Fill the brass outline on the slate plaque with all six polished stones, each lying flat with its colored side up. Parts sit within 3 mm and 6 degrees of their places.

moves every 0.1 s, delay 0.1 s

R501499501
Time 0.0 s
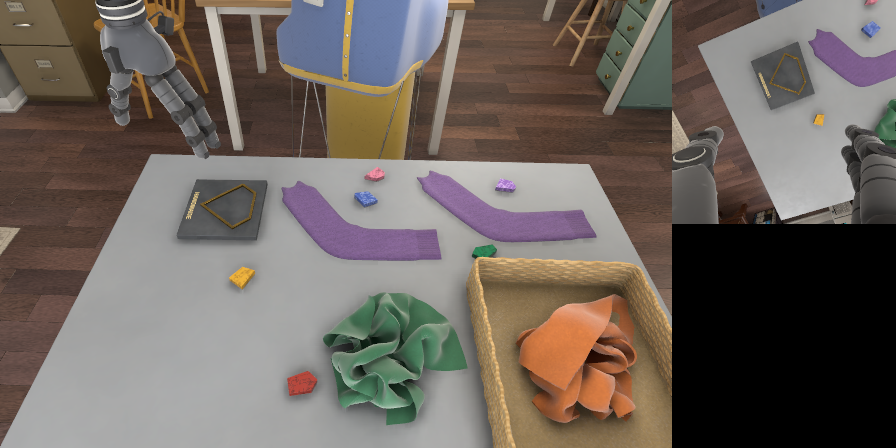C547 R425614406500600501590500456152t500408677i515590678m485590678e376521504

hold
hold
R502498500
hold
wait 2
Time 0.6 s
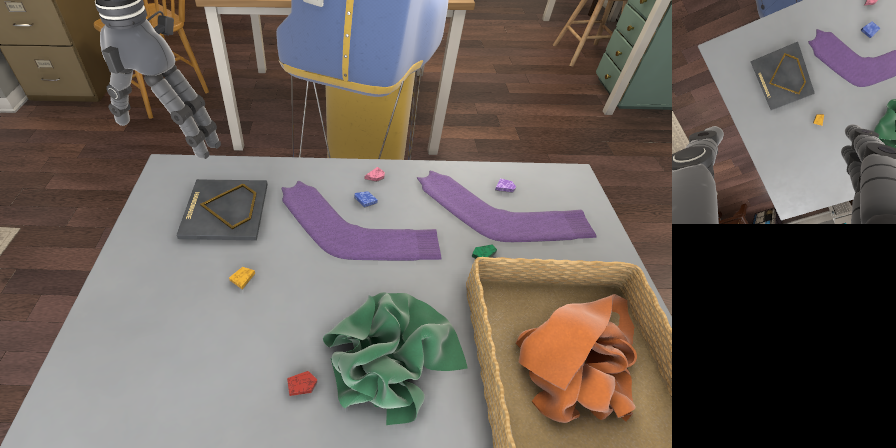C547 R425613406500600501590500456152t500408677i515590678m485590678e376521504

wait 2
R503500501
R513503505e506492501
R524507509499497500500t500504500i500496500m500496500e515480505
R534509512499479500500t500512500i500488500m500488500e519477505
R539511514499461500500e517485500
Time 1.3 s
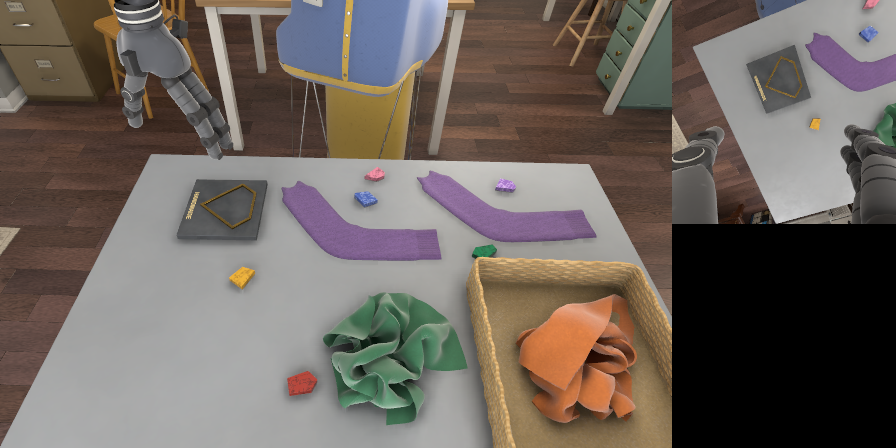C547 R431616409500600500592500461152t500411677i515587679m485587679e380517505

R541512515500452500500t500510499i500490499m500490499e515491497
R541514515500450500500t500507499i500490499m500490499e515494495
R541513515500451500500t500507500i500489500m500489500e516493495
R542512515500451499500t500506500i500488500m500488500e518493495
R542513515500451499500t500507500i500487500m500487500e519493494
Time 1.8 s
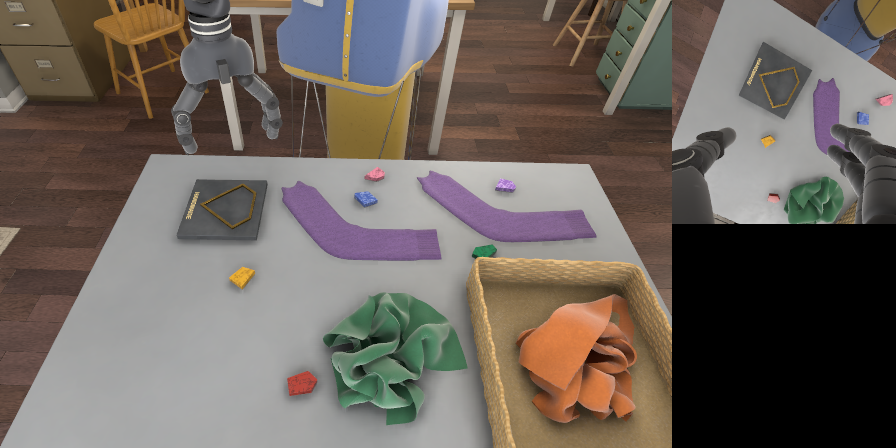C547 R453623416499600500588501548120t500426677i515568678m485568678e390509505

R542513515500451500500t500507500i500488500m500488500e521493493
R541513514500451500500t500508500i500488500m500488500e523493493
R541513515500450499500t500508500i500488500m500488500e524493494
R541513515500450499500t500509500i500488495m500488495e526493494
R541513515500451500500t500510500i500488489m500488489e528493494
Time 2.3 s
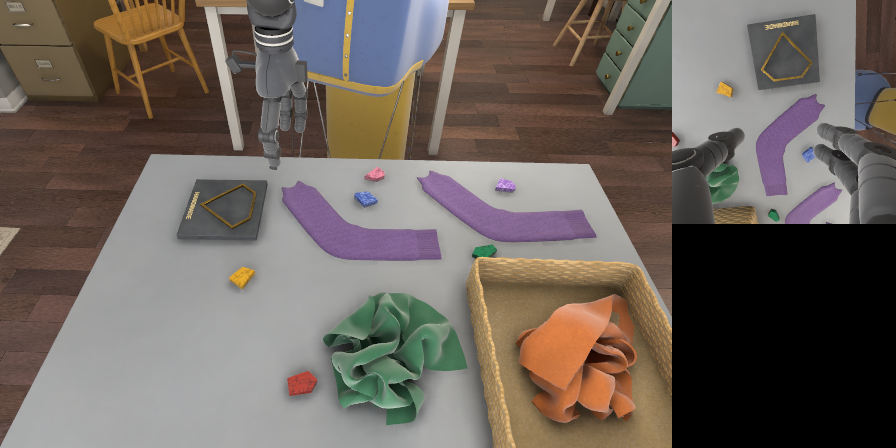C547 R475631424500600500513500599089t500438677i515549678m485549678e403504502

R541513515500451500500t500510500i500487483m500487483e530494494
R541513515500451499500t500509500i500489487m500489487e530494494
R541514514500451499500t500512492i500495493m500495493e532494494
R540515514500451499500t500512487i500497498m500497498e534495494
R539518514500451500500t500512484i500497500m500497500
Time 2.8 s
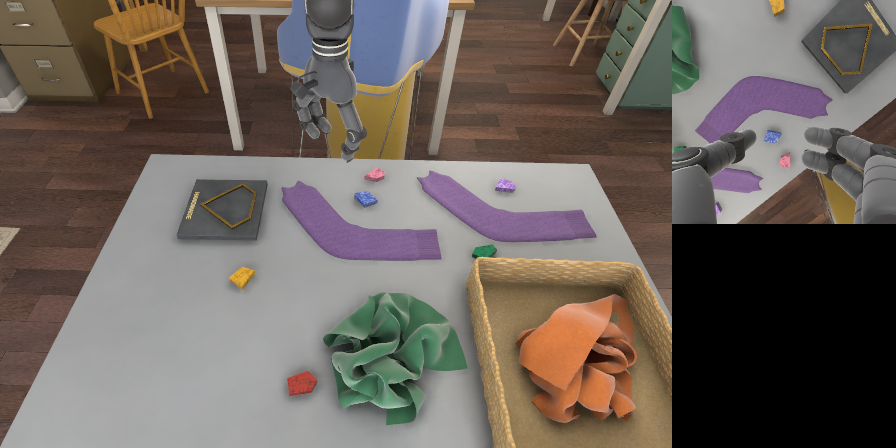C547 R497639431500600500428500569055t500455672i515532660m485532660e422499499

R537521513500451500500t500511489
R533526512500451499500t500505500i500498500m500498500
R528531511500451499500t500502503i500495498m500495498e533505491
R519537508500451499500t500498500i500499500m500499500e533508490
R511540505500453499500t500501496e526513487
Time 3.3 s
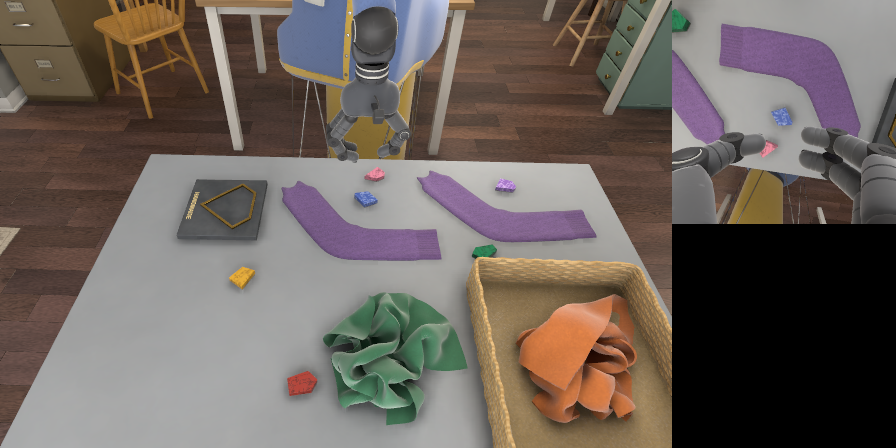C547 R514654437499600501401499483039t500467663i515528659m485528659e443498495

R504538501499467499500i500502501m500502501e505524479
R501534500499483499500t500503498e486534472
R499527500e478536473
R499520501e481531478
R500510502e489518488
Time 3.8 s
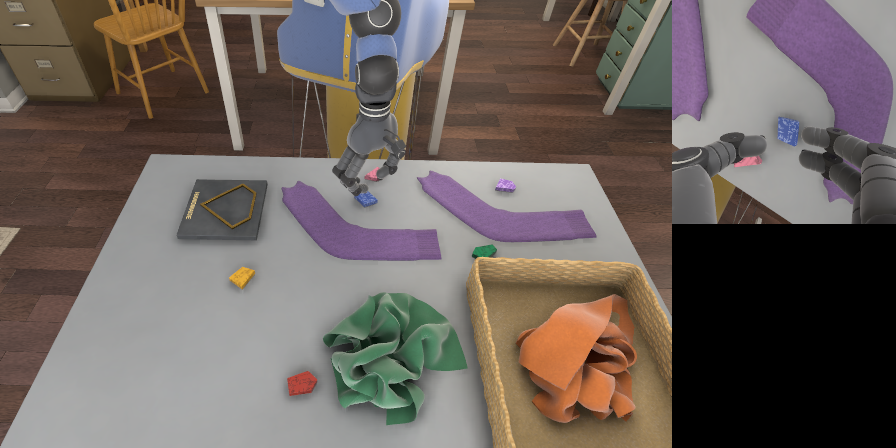C547 R516673438500600501417501444038t500469659i515529660m485529660e445511484

R501503502e497507495
Re500503498
hold
hold
hold
R500498501
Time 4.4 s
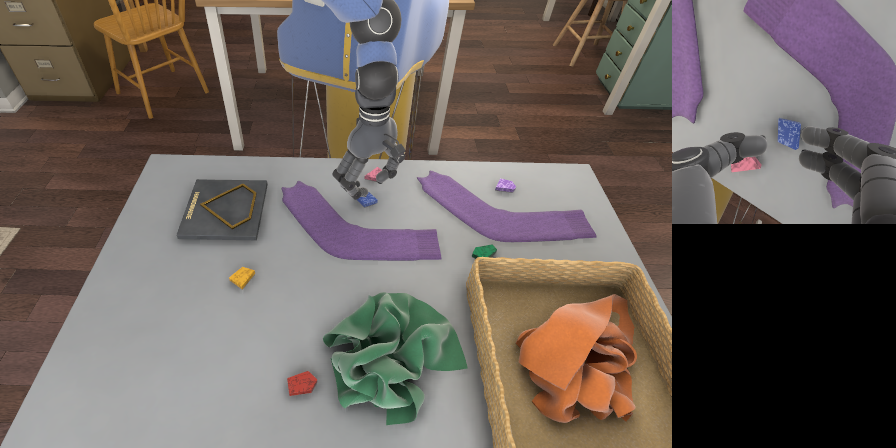C547 R516675438500600500417500444038t500469659i515529660m485529660e442516481

hold
hold
hold
R500500500
R500502500e494509495
R499503500e489514492
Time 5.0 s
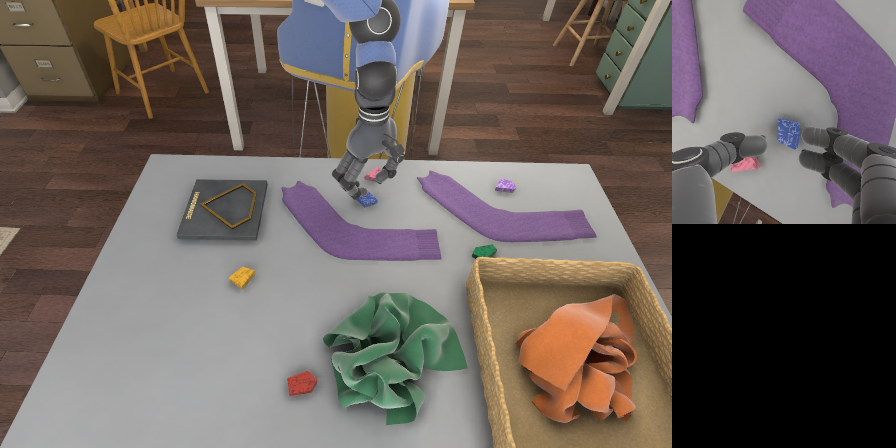C547 R516675438500600500417500444038t500469659i515529660m485529660e442516481

R498504499e488515491
R499504499e492512493
R500504500
R499504500500501500500
R499504500
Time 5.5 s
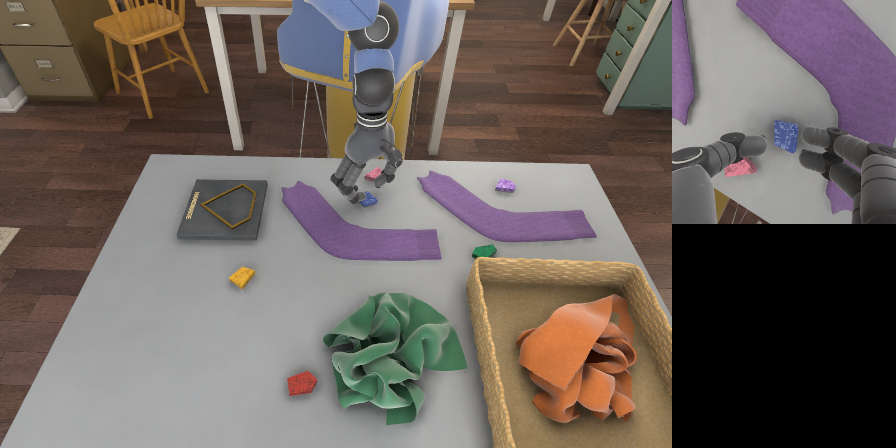C547 R515677437500600500417500445038t500469659i515529660m485529660e438521478

R499504500
R499504500
R499504500
R500504500
R501504500
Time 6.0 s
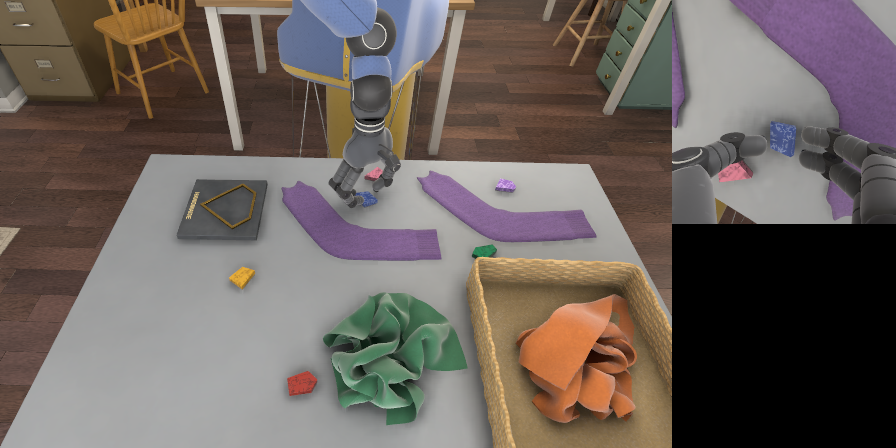C547 R514680437501600500416501445038t500469659i515529660m485529660e437523477

R501504501
R500503501
R500503500e495510495
R500503500e491514493
R500503500e491515493
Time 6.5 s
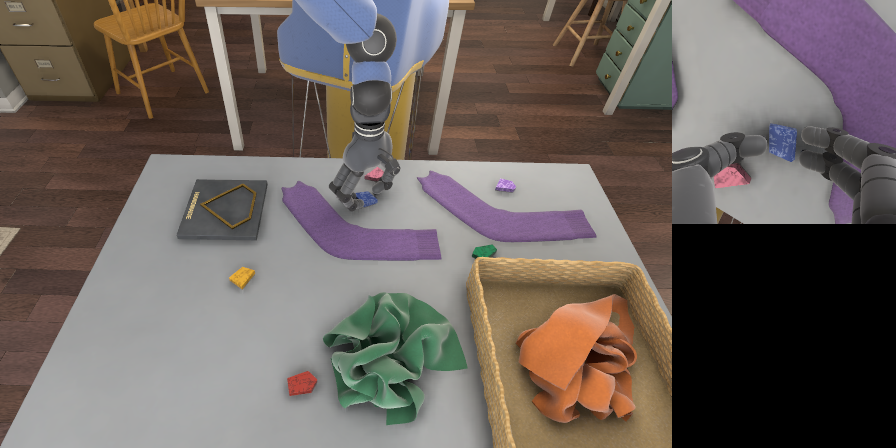C547 R514683437500600500416501445038t500469659i515529660m485529660e437526476

R501503501e494512494
R501503501e498508496
R501502501e500504498
R501502501e500505498
R501502501
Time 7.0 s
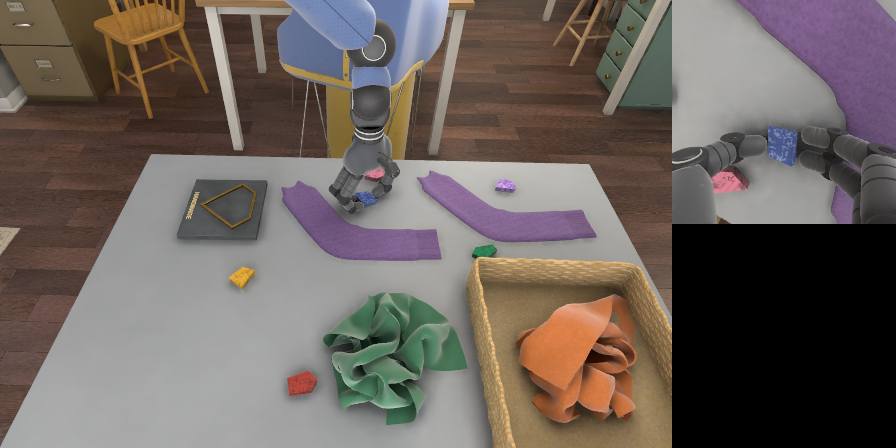C547 R514684437501600500416501445038t500469659i515529660m485529660e434530473

R500503500
R500503500
R501498501
R501498501
hold
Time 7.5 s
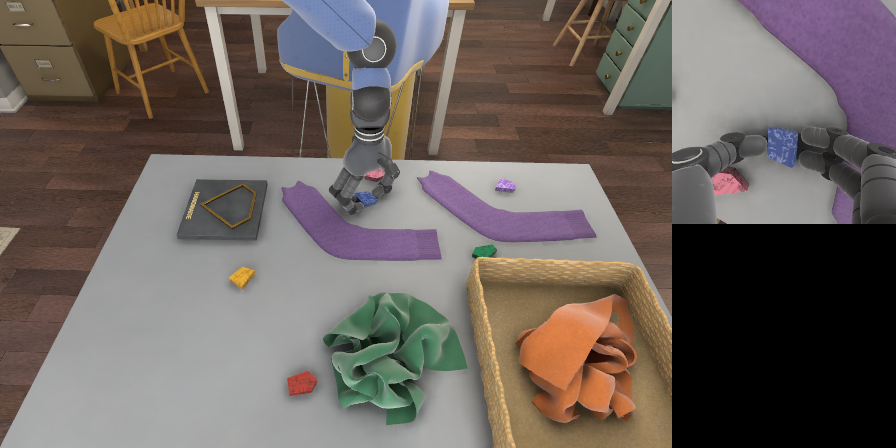C547 R514685437500600500416501445038t500469658i515529660m485529660e434531473

hold
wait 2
R499495501500501500500
R499492502500502500500t500504500i500496500m500496500
Rt500505500i500495500m500495500
R500497501i500495500m500495500
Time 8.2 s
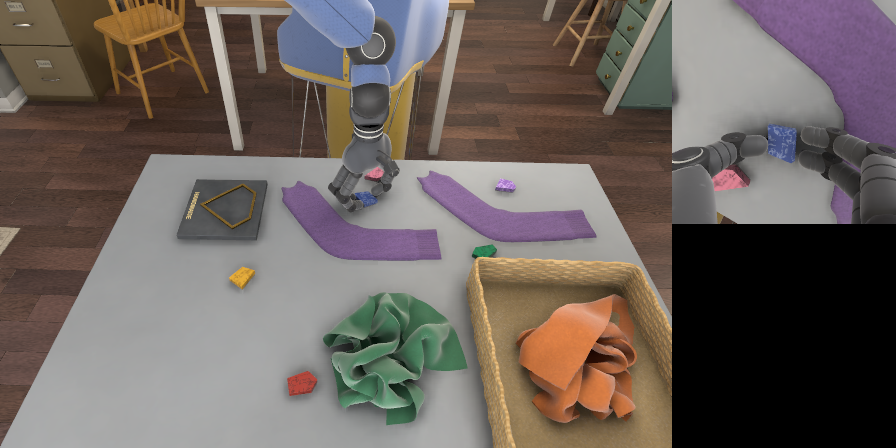C547 R514683437501600500415501447034t500471658i515527660m485527660e433530474

Rt500503500i500495500m500495500
Rt500502500i500495500m500495500
Rt500503500i500495500m500495500
Rt500499499i500499499m500499499
Rt500502498i500498498m500498498
Rt500504497i500497498m500497498
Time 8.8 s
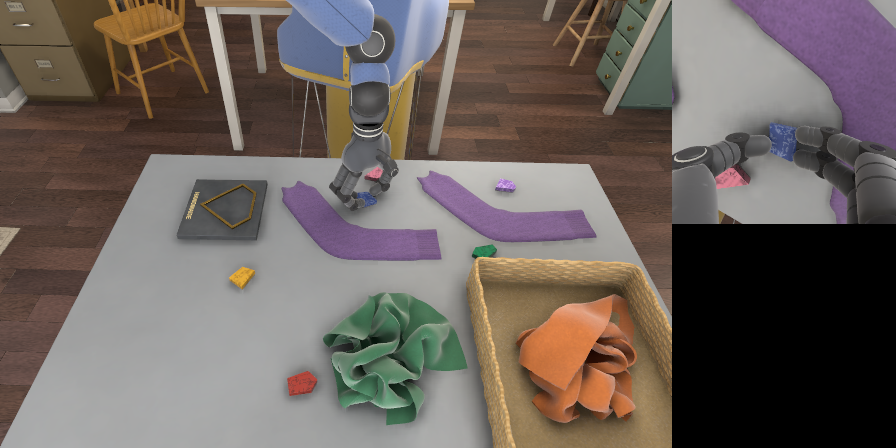C547 R513683437501600500415501447026t500474659i515522661m485522661e433530474

hold
Rt500506498i500496499m500496499
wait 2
R501488501499504501500
R499475501499510501500
R491466501500525501500
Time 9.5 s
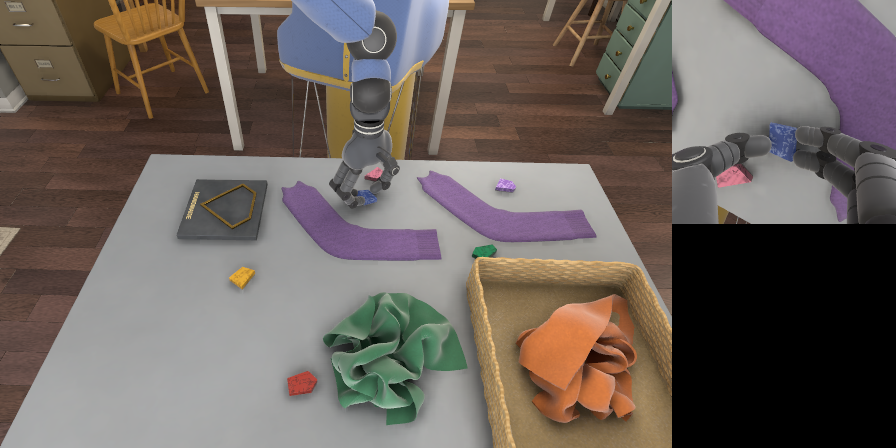C547 R514680437500600500413500451026t500474659i515522660m485522660e433529475

R481465501501541500500
R469472501500548500500e458499510
R460482502500549500500e455503511
R456489502501550500500e452507511
R455494502501550500500e453512510
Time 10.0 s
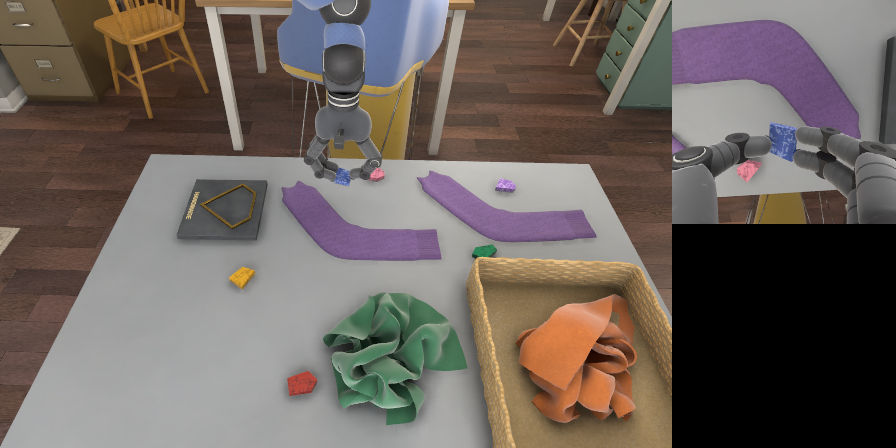C547 R498666438500600500404500527026t500474659i515522660m485522660e415525481

R455497501500550500500e454514511
R455500502500549501500e456515512
R455499502501549501500e457513514
R455499502501550500500e457514516
R455499502501550500500e459515517
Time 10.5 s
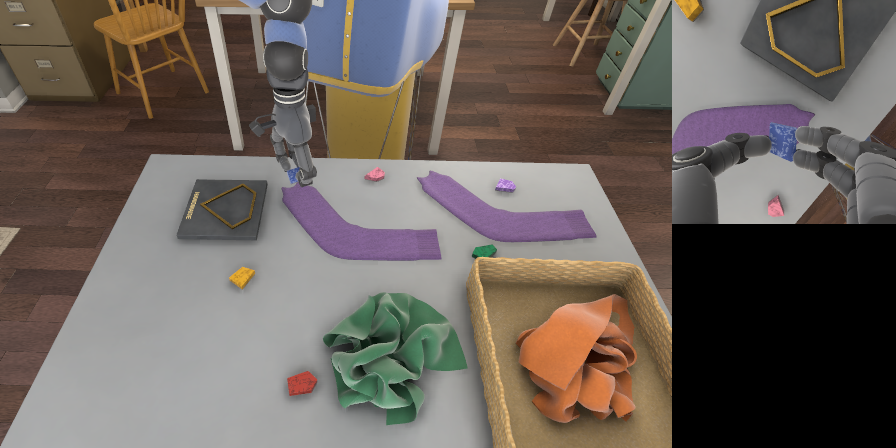C547 R473665439501600500465500594026t500474659i515522660m485522660e389532488

R455500502501549501500e462516517
R456502501500549501500e464516518
R458504501500547501500e466516518
R464509501500538501500e472517514
R474515501500527500500e480518508
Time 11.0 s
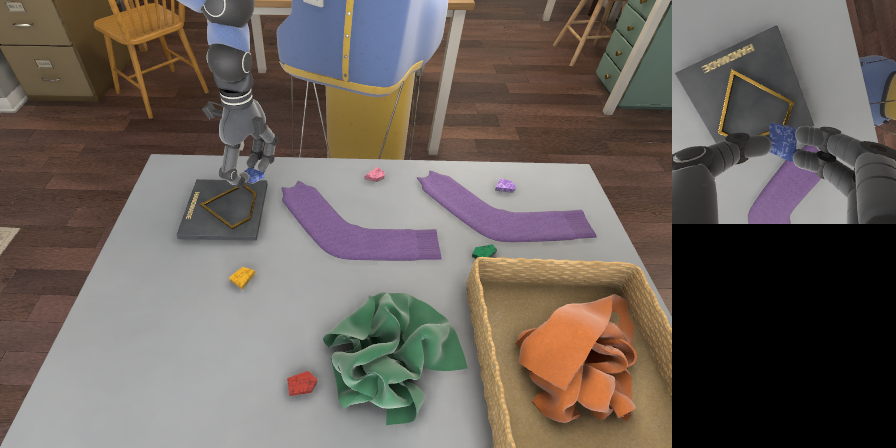C547 R448667439501600500552499585026t500474659i515522660m485522660e368540499

R487518501500514500500
R496516500500505501500
R501510501
hold
hold
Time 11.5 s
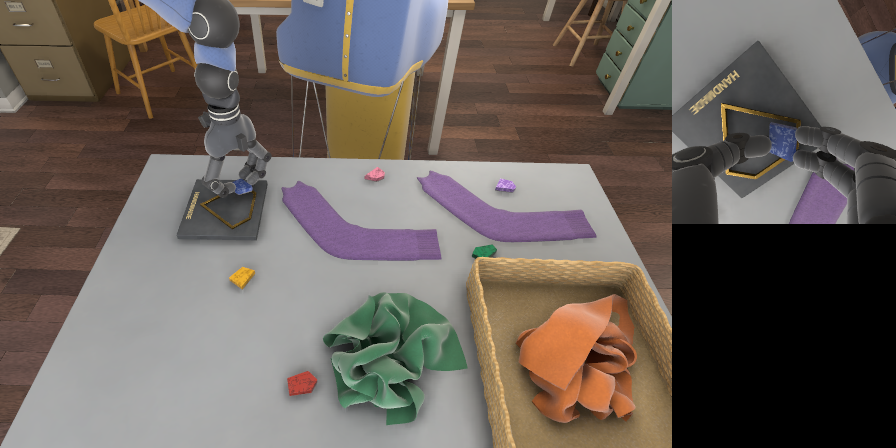C547 R443675440500600500567499574026t500474659i515522660m485522660e362547500

hold
R501499500
hold
R502499500
R503499500
hold
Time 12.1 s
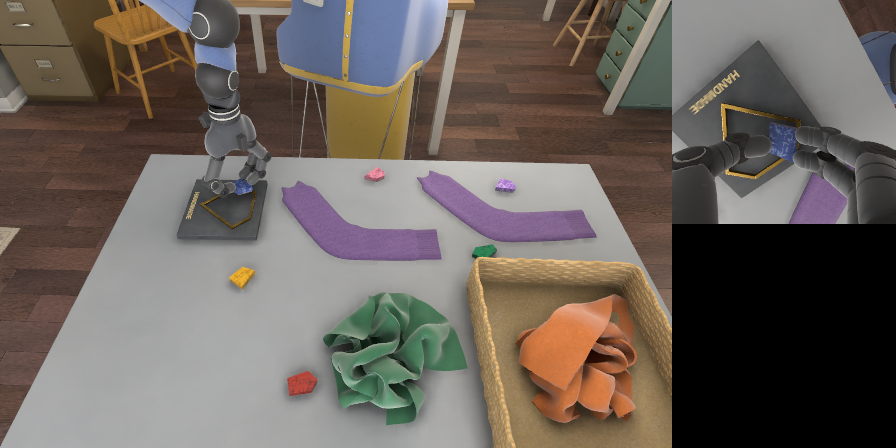C547 R443675440500600500567500574026t500474659i515522660m485522660e362547500

hold
R501498500
hold
R500498500500499500500
R499499501
R499500501500499500500
R500502500
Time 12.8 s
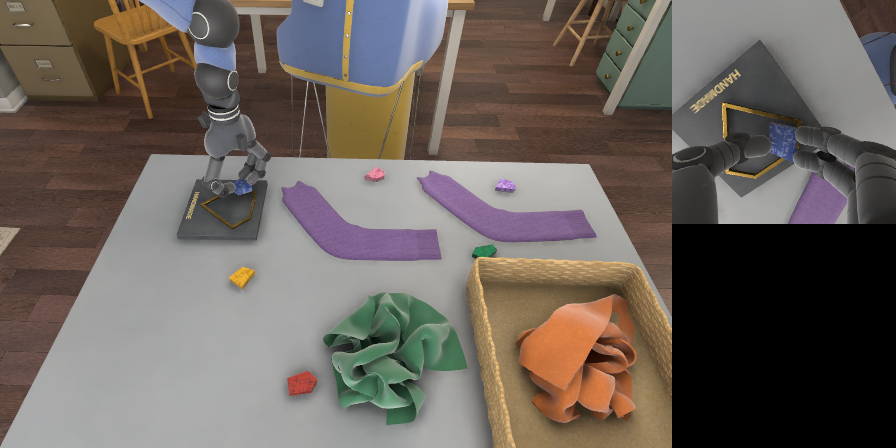C547 R443675440500600500566499575026t500474659i515522660m485522660e362547500

R501503500
R502503501
R502503501
R501504501
R501504501
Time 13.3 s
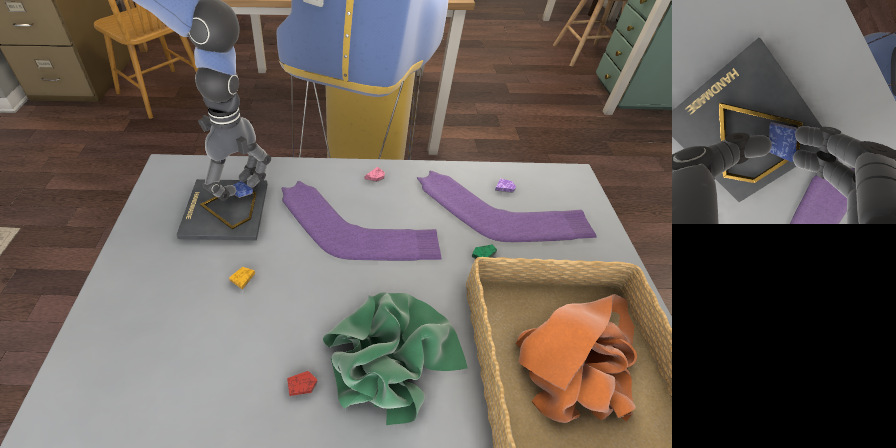C547 R443677440500600500566499575026t500474659i515522660m485522660e362548499

R502503502
R502501502t500503499i500497499m500498499
Rt500501500i500499500m500499500
Rt500498500i500502500m500502500
Rt500497500i500503500m500503500
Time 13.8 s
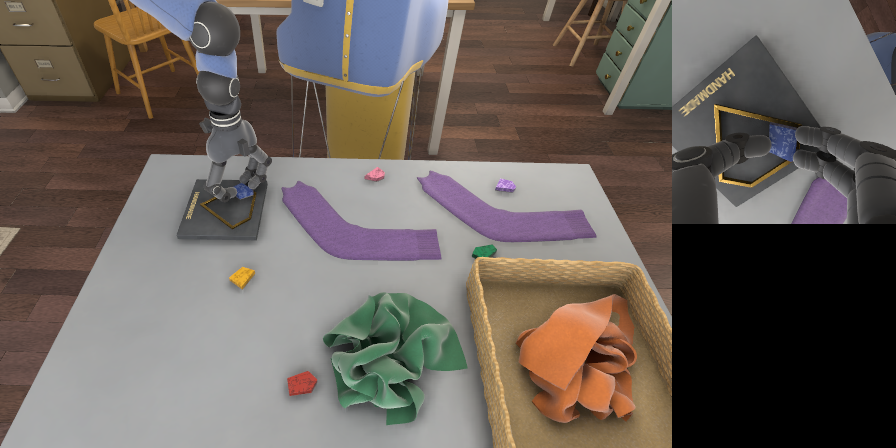C547 R443679440500600500566499575026t500474659i515522660m485522660e362549499

Ri500504500m500504500
Rt500499500
Rt500501500
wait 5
R501499501
hold
hold
hold
R501488501500499500500
